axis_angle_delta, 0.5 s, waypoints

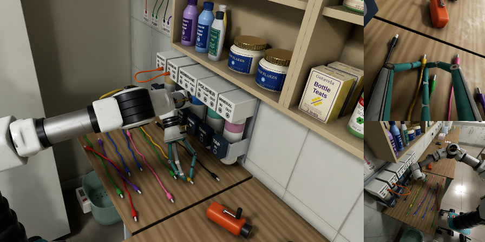R 640 -281 8, -4 -63 -78, -98 19 -10, 9, tips 0 -17 198, 9 5 196, -1 6 194. Base. Camera 126 -899 780, 51 67 -54, 82 -57 8

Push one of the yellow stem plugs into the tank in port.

position: -0.1 -0.3 -0.9; rotation: -0.34 0.94 0.08 0.3; gripper: 5.2; thumb: 0.0 3.9 -1.8; index: -4.0 -2.3 -2.6; middle: 3.4 -2.4 -2.2
base: 0.0 0.0 0.0
